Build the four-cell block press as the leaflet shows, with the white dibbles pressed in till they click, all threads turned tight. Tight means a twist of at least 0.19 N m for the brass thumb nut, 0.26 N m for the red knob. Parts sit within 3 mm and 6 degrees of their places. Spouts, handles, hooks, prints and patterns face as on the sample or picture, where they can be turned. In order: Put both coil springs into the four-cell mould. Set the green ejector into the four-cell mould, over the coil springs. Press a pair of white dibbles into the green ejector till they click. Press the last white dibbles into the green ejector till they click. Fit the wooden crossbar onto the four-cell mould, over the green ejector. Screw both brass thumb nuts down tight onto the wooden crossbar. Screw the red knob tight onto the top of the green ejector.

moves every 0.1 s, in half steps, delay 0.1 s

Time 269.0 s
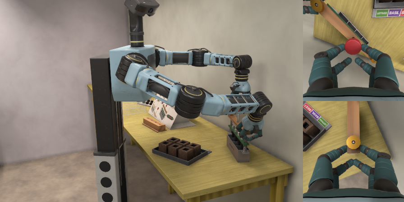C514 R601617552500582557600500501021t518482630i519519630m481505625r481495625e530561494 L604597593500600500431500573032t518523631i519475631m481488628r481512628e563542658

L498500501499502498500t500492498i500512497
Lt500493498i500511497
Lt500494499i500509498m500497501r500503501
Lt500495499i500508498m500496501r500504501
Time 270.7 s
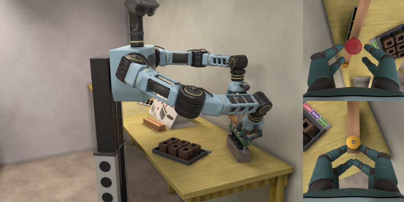C514 R601617552500582557600500501021t519482630i519519630m481505625r481495625e530561494 L599597594500600500408500460047t518532632i519468631m481470631r481530631e563543661

L480500483500354500500
L486498480500354500500
L490498480500352500500
L496498479500352500500
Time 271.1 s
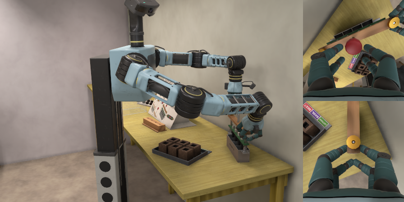C514 R601617552500582557600500501021t519482630i519519630m481505625r481495625e530561494 L596597590500600500472500404046t518531631i519469631m481469631r481531631e563544660

L500500478500352500500
L505500479502354499500
L509498482502354499500
L512498485501354497500
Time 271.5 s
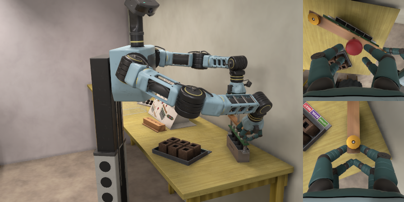C514 R601617552500582557600500501021t519482630i519519630m481505625r481495625e530561494 L597597587499600500556501417046t518531631i519469631m481469631r481531631e563545656

L517498489499352498500
L520500495499352498500
L520500499500352500500
L520498504500354500500
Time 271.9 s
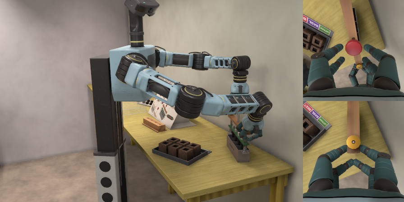C514 R601617552500582557600500501021t519482630i519519630m481505625r481495625e530561494 L600597585500600500600500490046t518531631i519469631m481469631r481531631e564546652

L518498509500354500500
L516498514499354498500
L513498518501354497500
L511498521500352500500
